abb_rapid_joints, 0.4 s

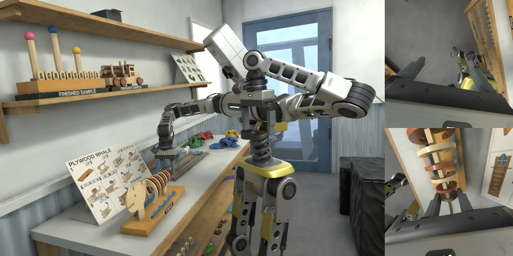R joints 81 50 -97 113 -101 80 18, 394 -193 127, 0 0 -100, 72 -69 0, 38. L joints 163 84 -123 130 -58 115 -129, 248 328 390, 0 0 -100, 0 -100 0, 110. Torso joints 472. Base. Camera 756 973 553, -40 -90 -18, -91 41 -9
T_ROB_R: MoveAbsJ [81.0,50.1,-97.0,113.0,-101.1,79.7,17.9], vmax, fine, tool0;
T_ROB_R: g_MoveTo 38.3;
T_ROB_L: MoveAbsJ [163.2,84.3,-123.5,130.0,-57.8,115.1,-129.0], vmax, fine, tool0;
T_ROB_L: g_MoveTo 110.0;
Set_torso [472.1];
Set_base [0.0,0.0,0.0];

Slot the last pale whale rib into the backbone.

T_ROB_R: MoveAbsJ [81.0,50.1,-97.0,113.1,-101.1,79.6,18.0], vmax, fine, tool0;
T_ROB_R: g_MoveTo 48.3;
